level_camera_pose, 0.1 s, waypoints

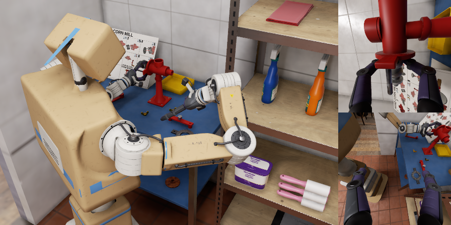R 9 768 1129, -59 63 51, 61 -7 79, 126, tips 0 -74 146, 0 74 147. L -136 903 1719, 67 -15 73, 7 99 14, 31, tips 0 25 146, 0 -23 146. Base. Camera 1104, -1 57 82, 100 2 0
R502692532441563551561493579126t500500500i500500500 L466726680567485573507599514031t500500500i500500500 B500500500

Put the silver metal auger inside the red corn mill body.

L466725680567485573508599514018t500497499i500504499 B500499500
